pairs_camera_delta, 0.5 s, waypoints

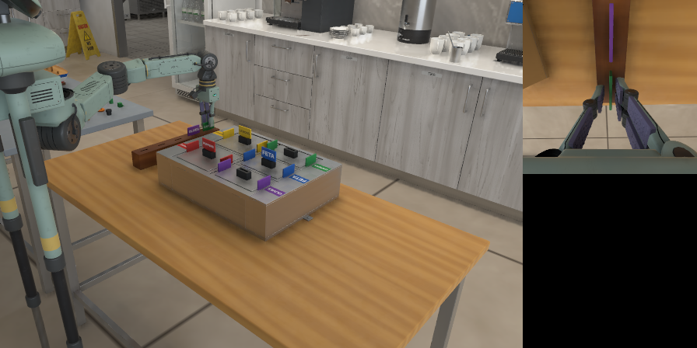R -212 -210 1893, -2 90 44, -72 -32 62, 18. Base. Camera 750, 2 -90 -44

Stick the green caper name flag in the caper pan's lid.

position x=+0 y=+6 z=+3 rotation rx=+0.1 ry=+0.0 rz=-0.1 | base forward=+0 left=+0 turn_left=+0.0
